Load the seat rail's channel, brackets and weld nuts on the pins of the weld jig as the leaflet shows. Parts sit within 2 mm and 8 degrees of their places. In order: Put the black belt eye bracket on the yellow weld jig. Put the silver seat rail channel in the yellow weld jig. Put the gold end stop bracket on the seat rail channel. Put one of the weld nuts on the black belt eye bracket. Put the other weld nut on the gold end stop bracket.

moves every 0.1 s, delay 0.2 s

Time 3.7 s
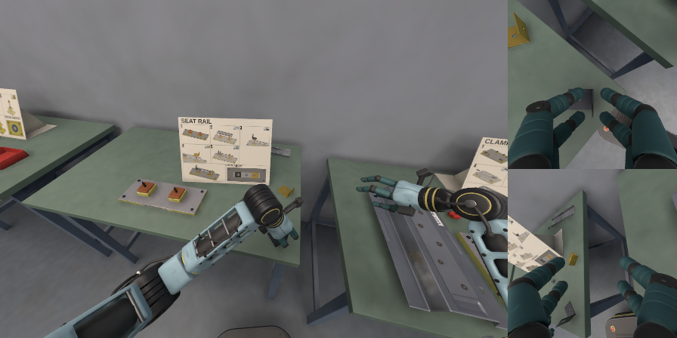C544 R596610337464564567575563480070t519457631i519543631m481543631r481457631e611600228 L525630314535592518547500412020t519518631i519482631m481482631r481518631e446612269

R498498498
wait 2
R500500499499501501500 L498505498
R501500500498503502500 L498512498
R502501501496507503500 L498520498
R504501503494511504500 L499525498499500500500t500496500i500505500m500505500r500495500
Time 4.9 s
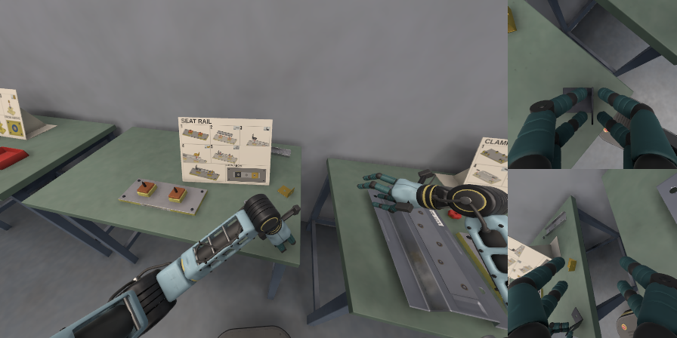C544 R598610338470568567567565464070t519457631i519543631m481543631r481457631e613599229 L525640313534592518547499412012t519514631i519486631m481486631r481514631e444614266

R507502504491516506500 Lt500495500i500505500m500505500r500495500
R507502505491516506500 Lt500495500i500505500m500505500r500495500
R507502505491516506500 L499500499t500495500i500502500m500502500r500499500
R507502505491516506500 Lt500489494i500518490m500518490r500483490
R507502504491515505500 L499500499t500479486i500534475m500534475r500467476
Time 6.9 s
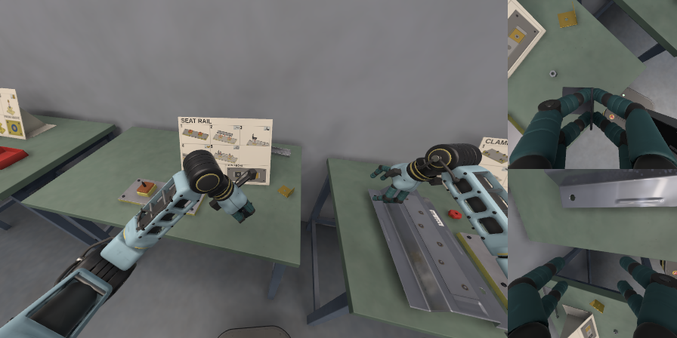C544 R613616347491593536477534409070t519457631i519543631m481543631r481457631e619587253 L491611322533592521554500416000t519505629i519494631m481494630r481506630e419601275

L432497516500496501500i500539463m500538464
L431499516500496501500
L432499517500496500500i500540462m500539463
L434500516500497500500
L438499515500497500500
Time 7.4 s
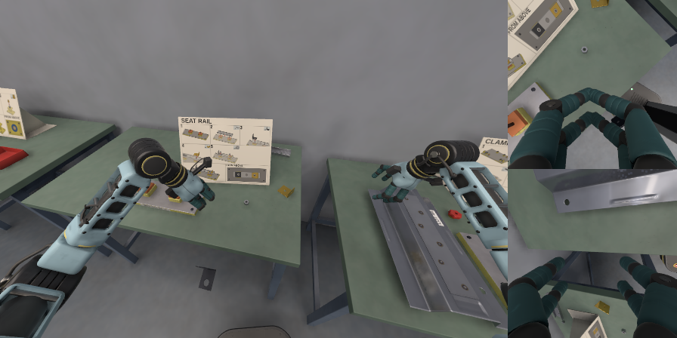C544 R614617348491594533471530409070t519457631i519543631m481543631r481457631e618587256 L462608330532592523558500419000t519501626i519495631m481496630r481503629e401596267

L450500512t500483489i500536470m500535471r500468474
L463499508500498501500t500489493i500529478m500528479r500475481
L479500504t500495497i500521486m500520487r500483489
Lt500501500i500512492m500511493r500492494
Lt500506502i500502498m500501498r500501499
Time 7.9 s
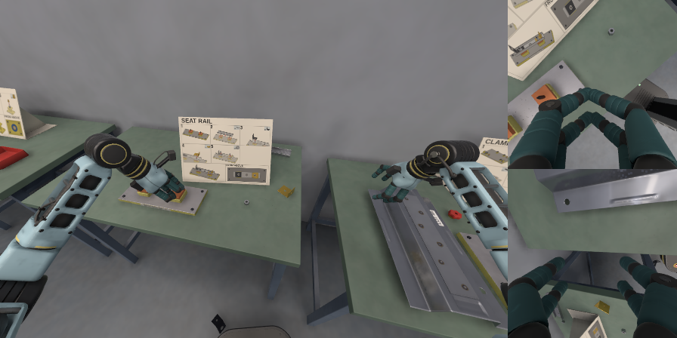C544 R614617348491594533471530409070t519457631i519543631m481543631r481457631e618587256 L438608336531592523561499421000t519501626i519493631m481495630r481504629e392591261

L500499499t500508503i500499501m500498501r500504502
Lt500507503i500499501r500504502
Lt500505502m500498501
Lt500502501m500500501r500500501
Li500501500m500501500
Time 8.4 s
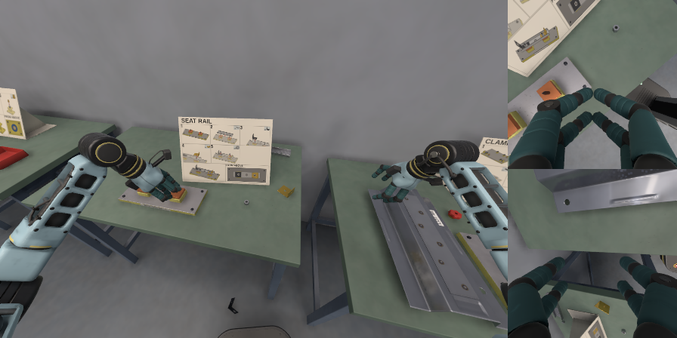C544 R614617348492594533471530409070t519457631i519543631m481543631r481457631e618587256 L436608337531592524562500421001t519510629i519493631m481492631r481508630e392591260

Lt500499500m500502500r500498500
Lt500495497i500511494m500511494r500490494
Lt500483491i500528481m500528482r500473482 B499500499
Lt500474483i500539466m500538466r500462467 B494500493
Lt500477485i500534470m500536468r500465470 B486500482
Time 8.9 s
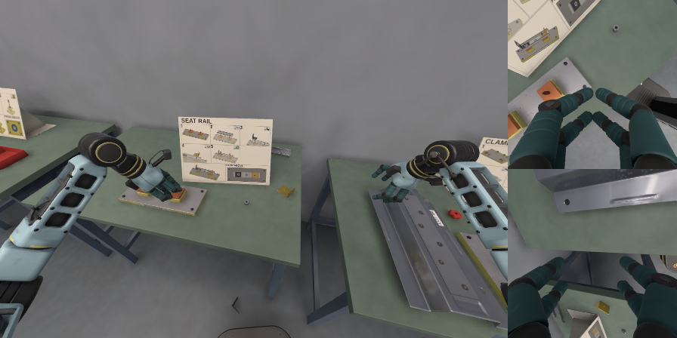C544 R614617348492594533471530409070t519457631i519543631m481543631r481457631e618587256 L436608337530592524562500421000t519511630i519495630m481494631r481507630e392591260

Lt500484490i500526479m500529477r500472479 B476500469
Lt500490494i500519486m500521485r500480486 B467500457
Lt500496498i500510493m500512492r500489493 B459501446
Lt500502501i500500499m500502498r500498498 B452502438
Lt500506502i500495501m500497500r500503500 B446502431
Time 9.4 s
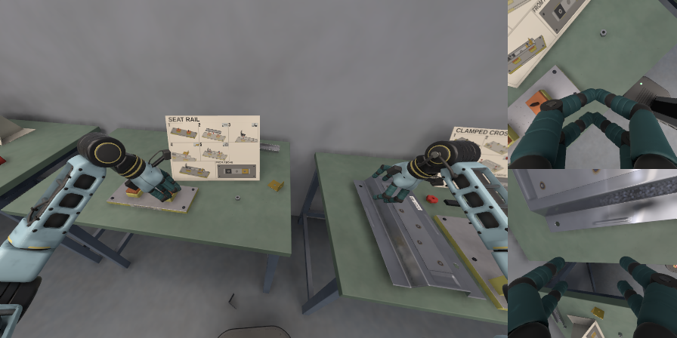C544 R614617347492594533471530409070t519457631i519543631m481543631r481457631e619586254 L436608336531592523562500421000t519509627i519499628m481496629r481506629e392591259

Lr500503501 B442502425
Lt500503501i500497501 B440503421
Lt500488494i500517490m500518489r500482490 B439503421
Lt500475486i500533474m500533474r500467475 B439503422
Lt500473483i500535468m500536467r500463467 B442503425
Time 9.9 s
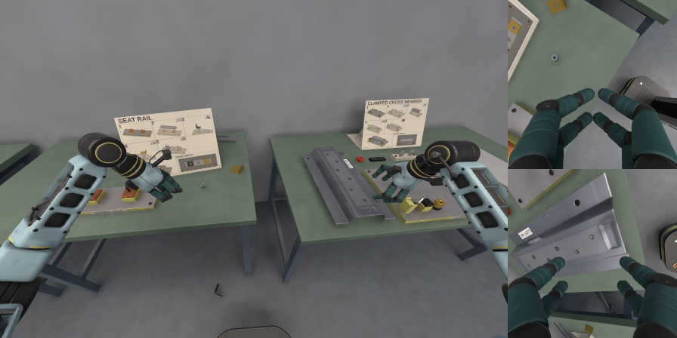C544 R614617347491594533471530409070t519457631i519543631m481543631r481457631e618587255 L435608337530592524562500421004t519515629i519495629m481493629r481509629e391591260

Lt500481489i500526478m500529477r500470477 B446503430
Lt500487493i500519486m500521485r500478484 B452502438
Lt500493497i500511493m500513492r500486491 B459501447
Lt500499500i500502498m500504497r500495497 B467500457
Lt500506503i500493503m500495502r500505502 B476500469
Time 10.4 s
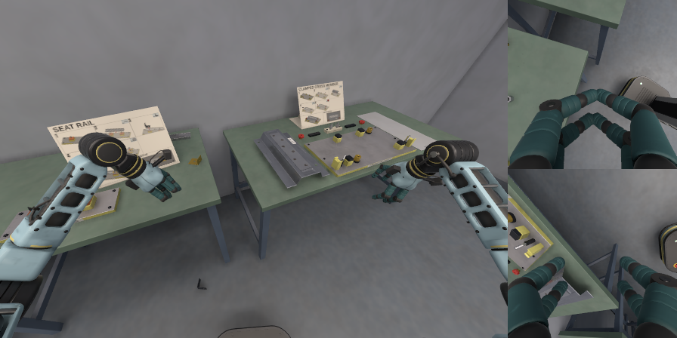C544 R614617348491594534471530409070t519457631i519543631m481543631r481457631e618587257 L435608337530592524562500421000t519510627i519500626m481496627r481506627e391591261

Lt500506502i500493503m500495502 B486500481
Lt500503501i500497502m500498501r500502501
Lt500487494i500518489m500519489r500481489
Lt500474485i500533473m500534473r500466473
Lt500474483i500534468m500535468r500465468
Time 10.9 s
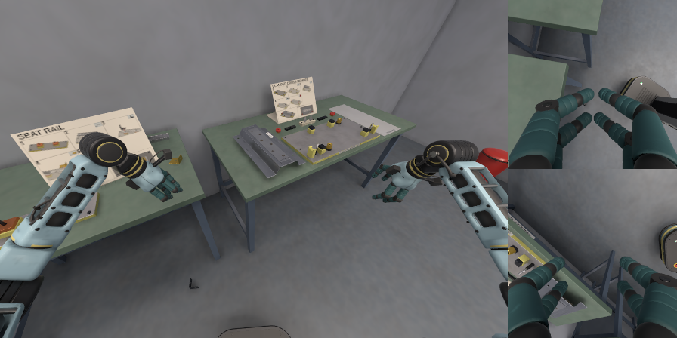C544 R614617349491594534471530409070t519457631i519543631m481543631r481457631e618587257 L435608338530592524562500421005t519516630i519494629m481492628r481510629e392591262

Lt500480487i500527475m500530474r500470474
Lt500486492i500520484m500523483r500477483
Lt500492496i500512491m500515490r500485490
Lt500498499i500504497m500506496r500493496
Lt500504502i500495502m500497501r500502501
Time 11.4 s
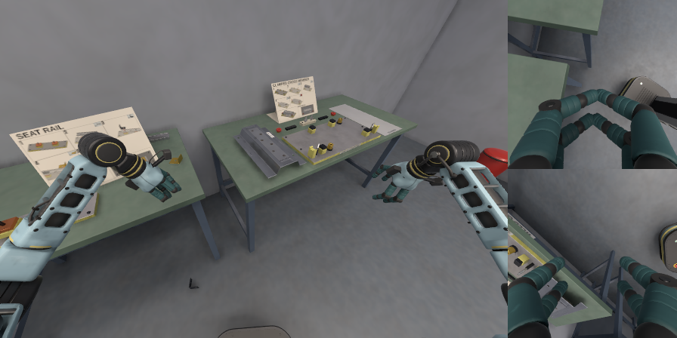C544 R614617348491594534471530409070t519457631i519543631m481543631r481457631e618587256 L436608337530592524562500421000t519510627i519501625m481496626r481506626e392591261

Lt500507503i500491504m500494503r500506503
hold
Lt500494498i500507497m500509496r500491496
Lt500479489i500527481m500528481r500472481
Lt500470481i500538466m500538466r500461466
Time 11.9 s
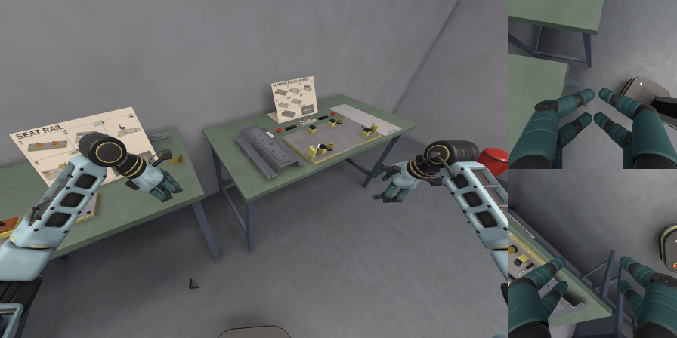C544 R614617348492594533471530409070t519457631i519543631m481543631r481457631e618587256 L436608337531592524562500421007t519517630i519494628m481491628r481511629e392591260

Lt500477485i500530473m500533471r500466471
Lt500484491i500522482m500526480r500473480
Lt500490494i500515489m500519487r500481487
Lt500496499i500507496m500510494r500489494
Lt500502501i500498501m500501499r500498499
Lt500507504i500491505m500494503r500506503
Lt500506503i500491504
R499502499 L500502499t500500501i500498501m500499500r500501500
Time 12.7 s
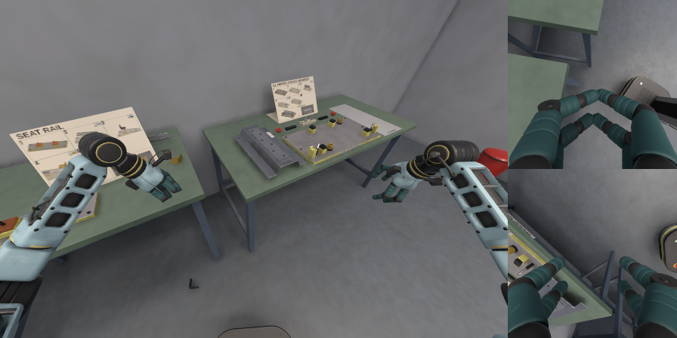C544 R614617348492594533471530409070t519457631i519543631m481543631r481457631e618587256 L436608337530592524562500421000t519512628i519500625m481495627r481507627e392591260

R499506499e499507501 L500506499t500484492i500520487m500520487r500479487e501507501
R500511499e500512501 L499511499t500472483i500535471m500535471r500464471e501512501
R500516499e500518501 L499516499t500474483i500533470m500534470r500465470e500518501
R500519499e500521501 L499520499t500481488i500526478m500528477r500471477e500521501
R499524498e499525501 L500525499t500487492i500519486m500521484r500478484e500524501
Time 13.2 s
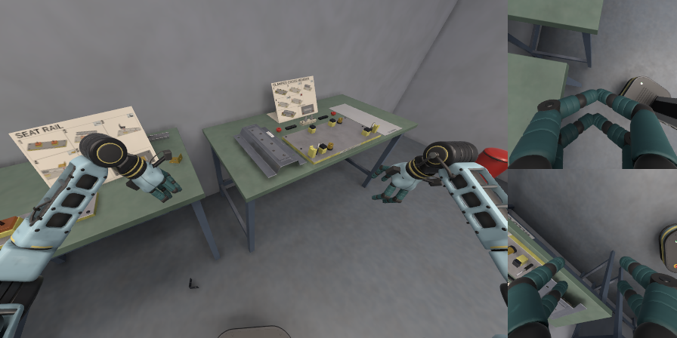C544 R614617348492594533471530409070t519457631i519543631m481543631r481457631e618587256 L436609337530592524562500421000t519510627i519500625m481496626r481506626e392591260

R499527498e499527500 L500528499t500493496i500511493m500514491r500486491e501527500
R499530498e499528500 L500531499t500499499i500503498m500505497r500495497e501528499
R500530499e499527500 L499530499t500505502i500493503m500496502r500503502e501528499
R500527499e499526501 L499527498t500506503i500491504m500494503r500506503e500526500
R500525499e500526501 L499525498i500492504m500495503e500525500
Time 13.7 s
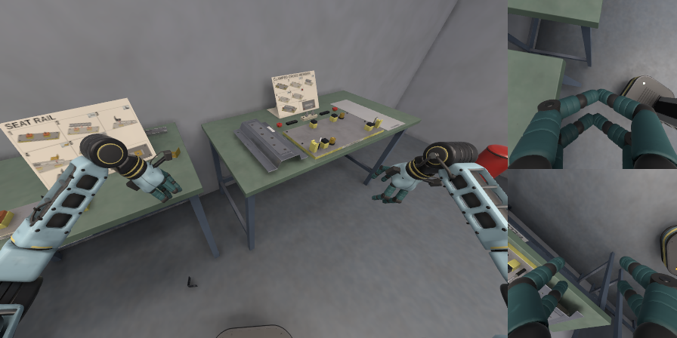C544 R614618348492594533471530409070t519457631i519543631m481543631r481457631e618587255 L436609337531592524562500421000t519512627i519501624m481496626r481507626e392591260

R499524499e500526501 L500525498t500495499i500506498m500508497r500492497e500526501
R499525499e500527501 L500526499t500480490i500525483m500527483r500473483e501527501
R499526499e499527501 L500526499t500470481i500537467m500538467r500461467e501527501
R500525499e499526501 L499525499t500476484i500531471m500534469r500465469e501526501
R500524499e500525501 L499524499t500481489i500524480m500528477r500471477e501525501
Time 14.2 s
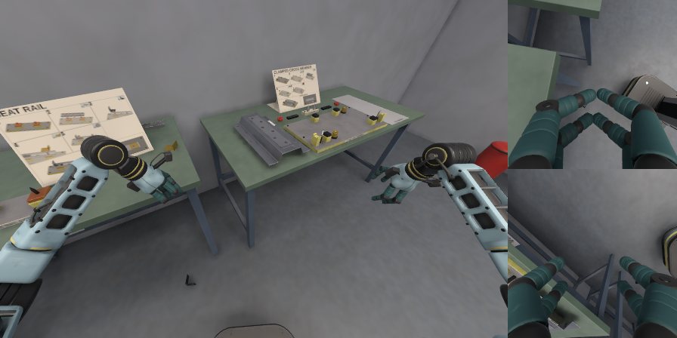C544 R614618348491594533471530409070t519457631i519543631m481543631r481457631e618587255 L436610337531592524562500421000t519511628i519500625m481496627r481506627e392591260

R500525499e500525501 L499525499t500487493i500517487m500521484r500478484e500525501
R499525499e500526501 L500525499t500493497i500509494m500513491r500486491e500526501
R499526499e499527501 L500526499t500499500i500501499m500505497r500495497e501527501
R499525499e499526501 L500525499t500506503i500492504m500495502r500504502e501526501
R500524498e499525501 L499525499t500507503i500491505m500494503r500506503e501525501
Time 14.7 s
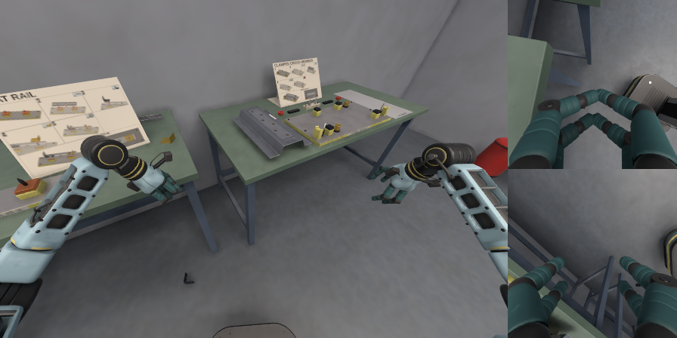C544 R614619348491594533471530409070t519457631i519543631m481543631r481457631e618587256 L436610337531592524562500421000t519511627i519501624m481496626r481506627e392591260

R500523498e500525501 L499524499i500492504e500524501
R500523499e500525501 L499524499t500495497i500506497m500508496r500492496e500525501
R499525499e500526501 L500525499t500480489i500526482m500527482r500473482e500526501
R499526499e499527501 L500526499t500470481i500538467m500538467r500461467e501527501
R500525499e499526501 L500526499t500476485i500531472m500534470r500465470e501526501
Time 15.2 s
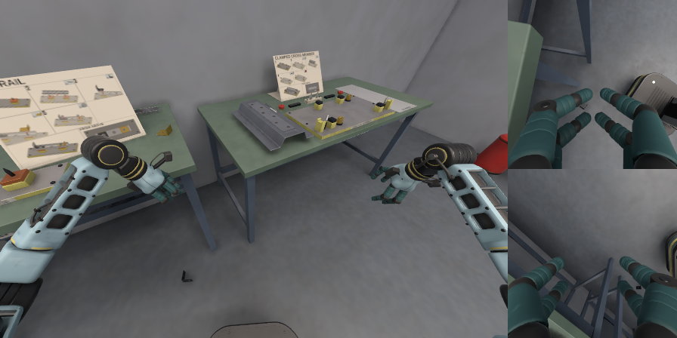C544 R614618348491594533471530409070t519457631i519543631m481543631r481457631e618587255 L436610337530592524562500421006t519516630i519494628m481492628r481510629e392591260

R500523499e500525501 L500524499t500481489i500525479m500529476r500470476e501525501
R500524499e500525501 L500524499t500487493i500517487m500522484r500477484e500525501
R499526499e500526501 L499526499t500493497i500510493m500514491r500485491e500526501
R499526499e500527501 L499526499t500499500i500501499m500505497r500494497e500527501
R500527499e499528501 L499527499t500505503i500493504m500496502r500503502e501528501
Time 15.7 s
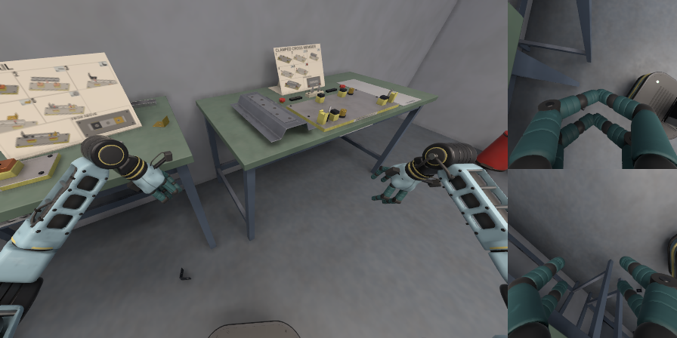C544 R614618348491594533471530409070t519457631i519543631m481543631r481457631e618587256 L436610337530592524562500421000t519511627i519501624m481496626r481506626e392591260

R500526499e499527501 L500526499t500507503i500490504m500494503r500506503e501527501
R500525499e499526501 L500526499e501526501
R499524499e500525501 L500525499t500491496i500511494m500513493r500487493e500525501
R499524499e500526501 L500525499t500477488i500530479m500531478r500469478e500526501
R500524499e500527501 L499524499t500471481i500537468m500537467r500462467e501526501
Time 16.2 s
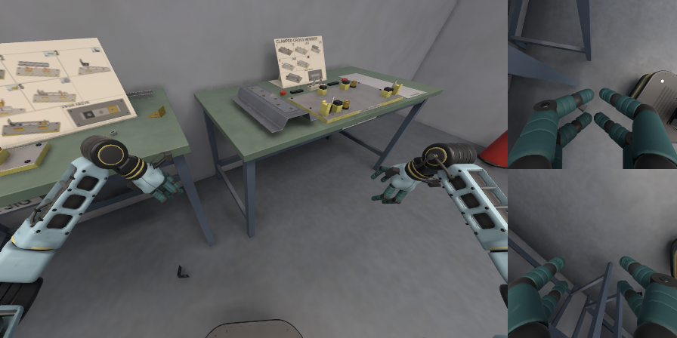C544 R614618348492594533471530409070t519457631i519543631m481543631r481457631e618587256 L436610337531592524562500421008t519517630i519493627m481491628r481511629e392591260

R500522499e500526502 L499522499t500480488i500526478m500530475r500469475e501525502
R500518499e500523502 L500518499t500486492i500518486m500523483r500476483e501523503
R499513499e500517502 L500513499t500492496i500511493m500515490r500484490e501517503
R500508499e500510501 L500508499t500498500i500502499m500507496r500492496e501510502
Lt500504502i500493503m500498501r500502501
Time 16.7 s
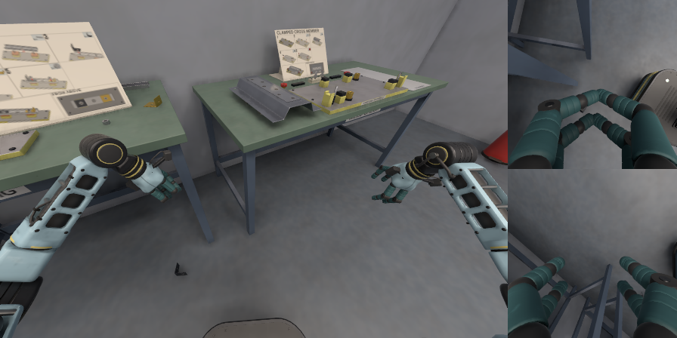C544 R614617348491594533471530409070t519457631i519543631m481543631r481457631e618587256 L436609337530592524562500421000t519511627i519502623m481496626r481506627e392591260

R500501499 Lt500506503i500490505m500494503r500506503
hold
Lt500494498i500507497m500509496r500491496
Lt500479489i500527481m500528481r500472481
Lt500470481i500537467m500538467r500461467
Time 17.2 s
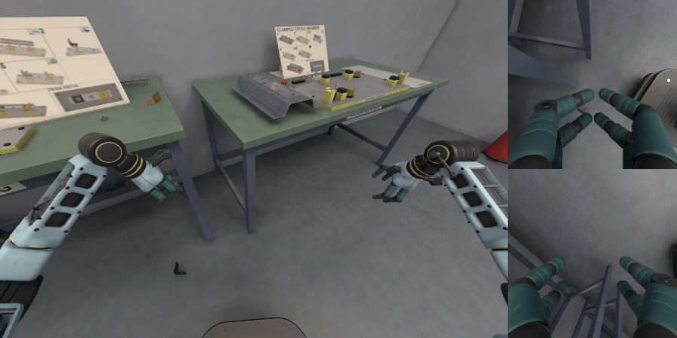C544 R614617348492594533471530409070t519457631i519543631m481543631r481457631e618587256 L436608337531592524562500421007t519517630i519493628m481492628r481511629e392591261

L500501500t500479486i500528476m500531473r500468473
R500502499 L500503500t500485492i500520485m500524482r500475482
R500505499e500507501 L500506499t500491496i500512492m500516489r500483489e500506501
R500510499e500512501 L499510499t500497499i500504498m500508495r500491495e500511501
R499515499e500517501 L499515499t500504502i500495503m500499501r500501501e500517501
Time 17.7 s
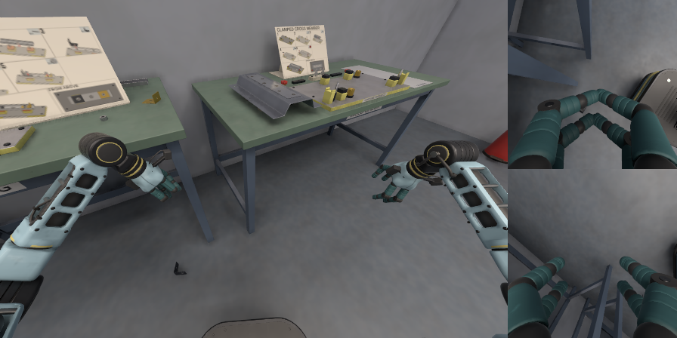C544 R614617348492594533471530409070t519457631i519543631m481543631r481457631e618587256 L436609337530592524562500421000t519510627i519501624m481497626r481506627e392591261

R499519499e500520501 L499519500t500507503i500491505m500494503r500506503e501520501
R499523499e499524501 L500523499r500505502e501524500
R500527499e499526500 L500527499t500495498i500505497m500505496r500494496e501526499
R500530499e499527500 L500530499t500480490i500525483m500525483r500474483e500527498
R500529499e499527500 L500530499t500470481i500537467m500537467r500462467e500527499
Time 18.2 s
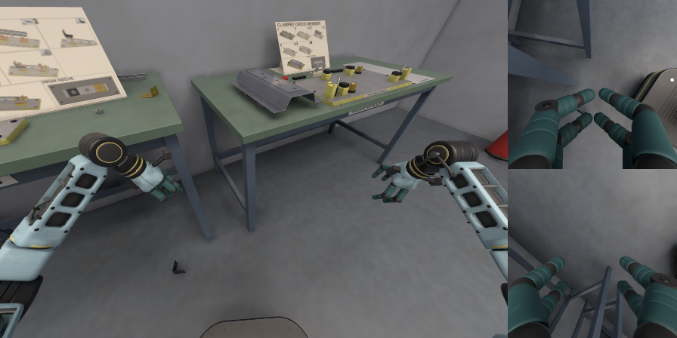C544 R614617348492594533471530409070t519457631i519543631m481543631r481457631e618587256 L436608337531592524562500421006t519517630i519494628m481492629r481511629e392591261

R500527499e500526501 L500528499t500476484i500530472m500533470r500466470e500526500
R500526500e500526501 L500527499t500481488i500525479m500528476r500471477e500526500
R499526499e500526501 L499526499t500486492i500517486m500521484r500478484e500526500
R499526499e499527501 L499526499t500492496i500509493m500513491r500486491e501527500
R499524499e500526501 L499525500t500499500i500501499m500505497r500495497e501526501
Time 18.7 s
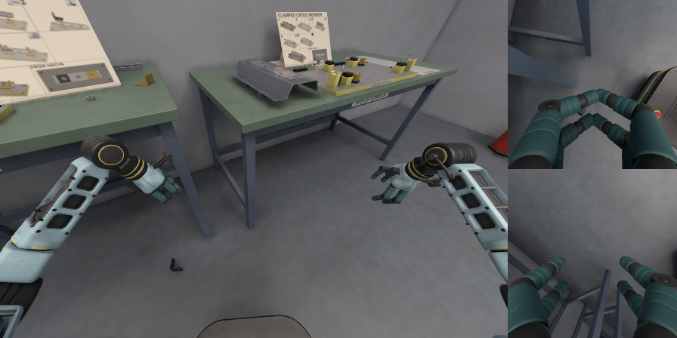C544 R614618348491594533471530409070t519457631i519543631m481543631r481457631e618587256 L436610337531592524562500421000t519510627i519502623m481496626r481506626e392591260

R500525499e500526501 L500525500t500505503i500492504m500497502r500504502e501526501
R500524500e500526501 L500525500t500507503i500490504m500494503r500506503e500526501
R500526500e500527501 L500526499i500492504m500495503e500527501
R500527499e500528501 L500527499t500491496i500511494m500512494r500487494e500528500
R500528499e500528500 L500528499t500477487i500530479m500530478r500469478e500528500
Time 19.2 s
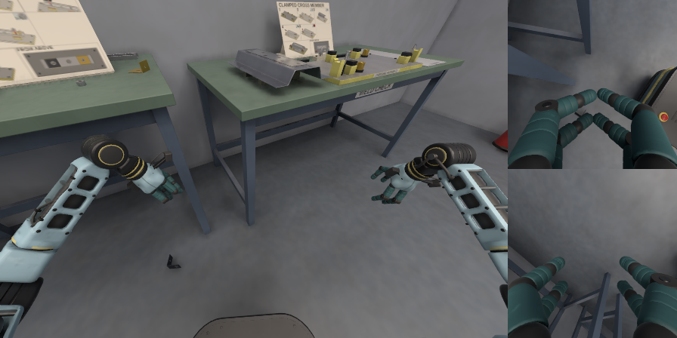C544 R614618348492594533471530409070t519457631i519543631m481543631r481457631e618587256 L436610337531592524562500421003t519515630i519496626m481493627r481509628e392591260

R500526499e499528501 L500527499t500471481i500537468m500537467r500462468e501527500
R500524499e499526501 L500525499t500479487i500527477m500531474r500468474e501526500
R499523499e500525501 L500524499t500485492i500519486m500524483r500476483e501525501
R499525499e500525501 L499525499t500491496i500511493m500516490r500483490e500526501
R499525500e500526501 L499525500t500497499i500503498m500508496r500492496e500526501
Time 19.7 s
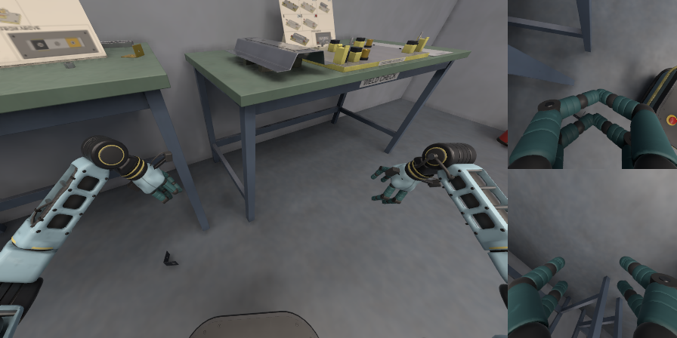C544 R614618348492594533471530409070t519457631i519543631m481543631r481457631e618587256 L436610337531592524562500421000t519510627i519502623m481496626r481506626e392591260

R500526500e500527501 L499526500t500503502i500494503m500499501r500501501e500526501
R500526500e500527501 L500526500t500507503i500490505m500494503r500506503e500527501
R500526499e500528500 L500527499e501528501
R500527499e499528500 L500528499t500497499i500503499m500504498r500496498e501528500
R500525499e499526500 L500525499t500481491i500524485m500524484r500476484e501526500
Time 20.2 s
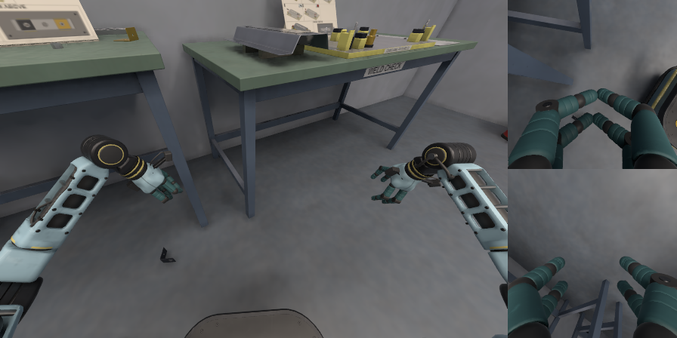C544 R614618348491594533471530409070t519457631i519543631m481543631r481457631e618587256 L436610337530592524562500421001t519514629i519497626m481493628r481508628e392591260

R500524500e500525501 L500524500t500471482i500537469m500537468r500463469e500524500
R500524500e500525501 L500524500r500466469e500525501
R500525499e500526501 L500525499t500482489i500524480m500527478r500473478e500526501
R500525499e500527500 L500526499t500487493i500516488m500520486r500480486e500527500
R499526499e500527500 L500526499t500493497i500508495m500512493r500488493e500527500
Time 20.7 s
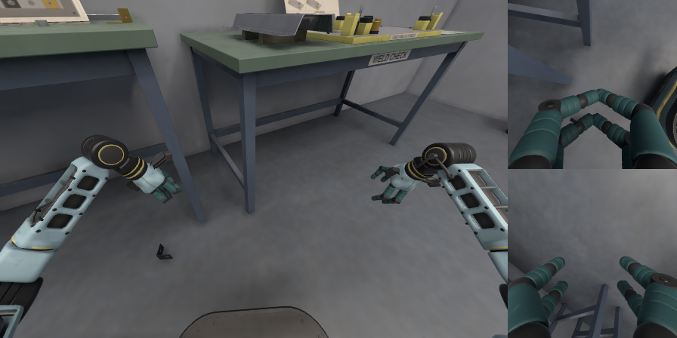C544 R614618348492594533471530409070t519457631i519543631m481543631r481457631e618587256 L436610337531592524562500421000t519510628i519502624m481496626r481506626e392591260

R499526500e500527501 L499527500t500499500i500499500m500503498r500496498e501527500
R500525500e500526501 L499525500t500506503i500491504m500494503r500505503e501526501
R500521500e500525501 L500521500t500507503i500490504m500494503r500506503e501525502
R500516499e500522502 L500517499t500505502i500492503e500522503
R500511499e500516501 L500512499t500490496i500512494m500514493r500486493e500516502
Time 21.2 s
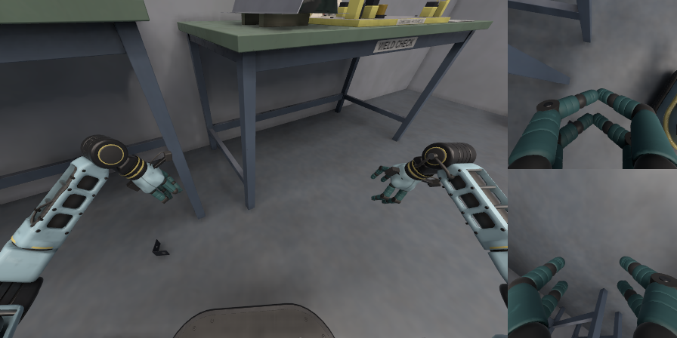C544 R614618348492594533471530409070t519457631i519543631m481543631r481457631e618587256 L436610337531592524562500421000t519513629i519499625m481494627r481508627e392591260

R500507499e500509501 L500507499t500476487i500530479m500531478r500468478e500509501
L500503500t500471481i500537468m500538467r500462467
Lt500478485i500528475m500532472r500467472
Lt500484491i500520484m500525481r500474481
Lt500490495i500512492m500518488r500482488
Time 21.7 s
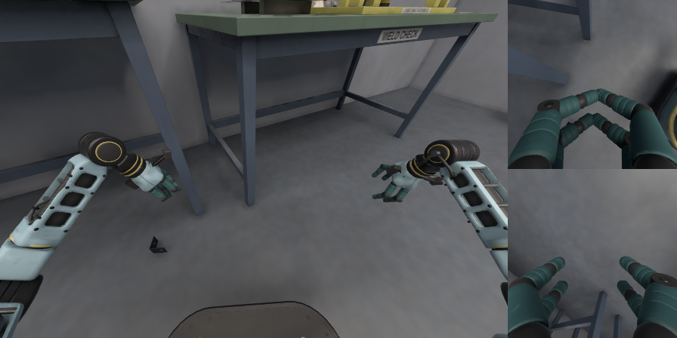C544 R614616348491594534471530409070t519457631i519543631m481543631r481457631e618587256 L436608337530592524562500421000t519510628i519501623m481496626r481506626e392591261

Lt500496498i500504497m500510494r500490494
Lt500502502i500496503m500501500r500499500
Lt500507503i500490505m500494503r500506503
hold
Lt500499500i500500501m500501499r500498499
Lt500483492i500522487m500522486r500477486
Lt500471483i500536471m500536470r500463470
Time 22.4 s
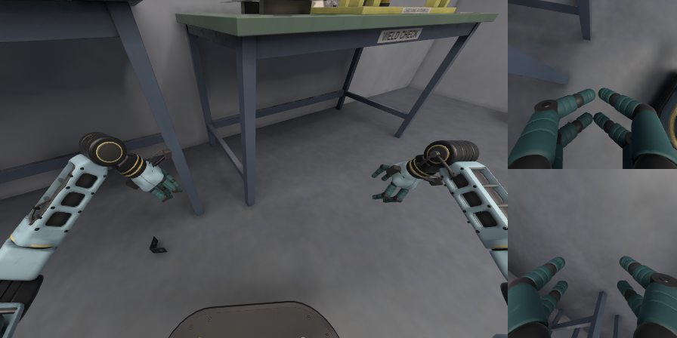C544 R614617348492594533471530409070t519457631i519543631m481543631r481457631e618587256 L436608337530592524562500421006t519516630i519494627m481492628r481510629e392591261

Lt500475483i500532470m500534469r500466469
Lt500481488i500524479m500528477r500472477
Lt500487493i500517487m500520485r500479485
Lt500493497i500509494m500513492r500487492
Lt500499499i500500499m500504497r500495497
Lt500505502i500491504m500495502r500504502
Lt500506503i500490504m500494503r500505503
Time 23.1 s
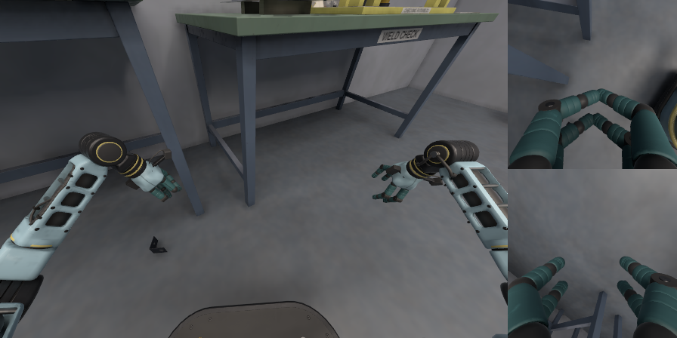C544 R614617348492594533471530409070t519457631i519543631m481543631r481457631e618587256 L436608337530592524562500421000t519511628i519502624m481496626r481506626e392591261

Li500492504
Lt500491496i500511494m500513493r500487493
Lt500477487i500530479m500531478r500469478
Lt500471481i500537468m500537467r500462467
Lt500478486i500528476m500532473r500467473
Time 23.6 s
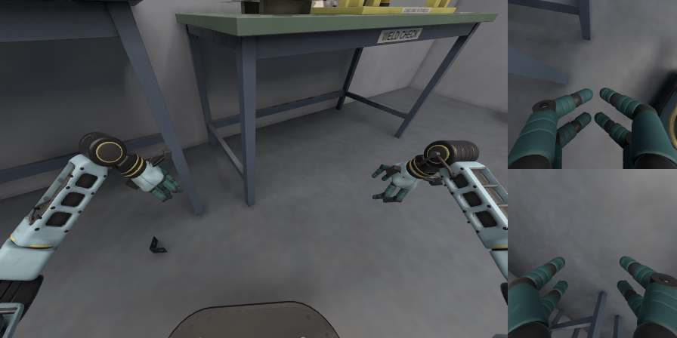C544 R614617348492594533471530409070t519457631i519543631m481543631r481457631e618587256 L436608337530592524562500421004t519515630i519495627m481493627r481509628e392591261

Lt500484491i500520484m500525481r500474481
Lt500490495i500513491m500518488r500482488
Lt500496499i500505497m500509495r500490495
Lt500502502i500496502m500501500r500499500
Lt500506503i500490505m500493503r500506503
Lr500505502
Lt500496498i500503498m500505497r500494496
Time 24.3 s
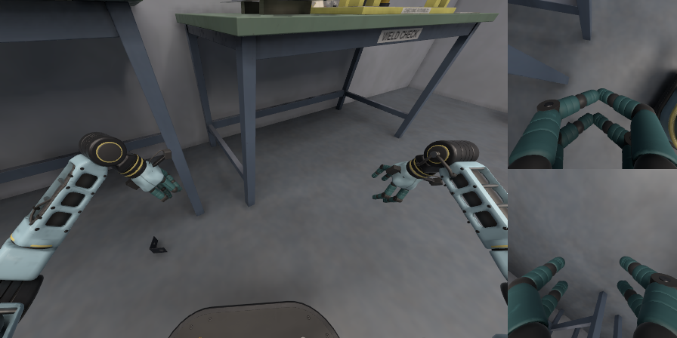C544 R614617348492594533471530409070t519457631i519543631m481543631r481457631e618587256 L436608337530592524562500421000t519513629i519499624m481495627r481508627e392591261

Lt500481490i500524484m500525483r500475483
Lt500471481i500537468m500537467r500463468
Lt500477484i500531472m500533470r500467471
Lt500482489i500523481m500526479r500473479
Lt500488494i500515489m500519487r500481487
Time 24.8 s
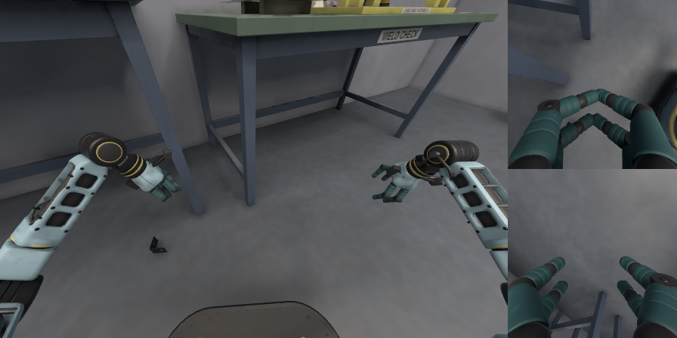C544 R614617348492594533471530409070t519457631i519543631m481543631r481457631e618587256 L436608337530592524562500421000t519510627i519502623m481496625r481506626e392591261

Lt500494497i500507495m500511493r500489493
Lt500500501i500498501m500502499r500497499
Lt500507504i500490505m500494504r500506504
Lt500506503i500490504
Lt500503501i500494503r500504502
Lt500486494i500516491m500517490r500482490
Lt500474485i500533476m500534474r500466475
Lt500472482i500536469m500536467r500464468
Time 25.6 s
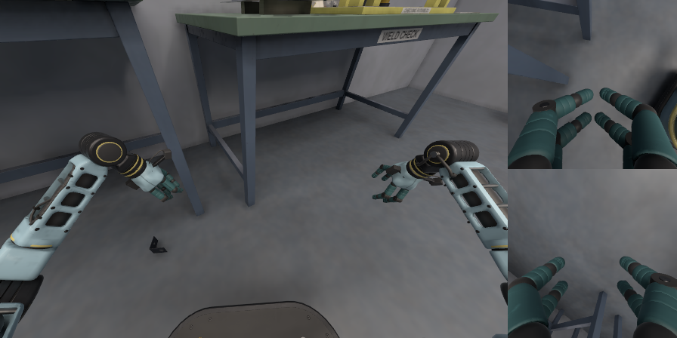C544 R614617348492594533471530409070t519457631i519543631m481543631r481457631e618587256 L436608337530592524562500421008t519517631i519493627m481491629r481511629e392591261

Lt500479487i500528477m500530474r500469475
Lt500485491i500520485m500523482r500476483
Lt500490495i500512492m500516489r500484490
Lt500496499i500504498m500507496r500493496
L498502499500499500500t500499499i500500499m500504497r500496497
L493508499498497501500t500503501i500492502m500496500r500503500
L486517498496494503500t500510503i500481505m500485504r500514504
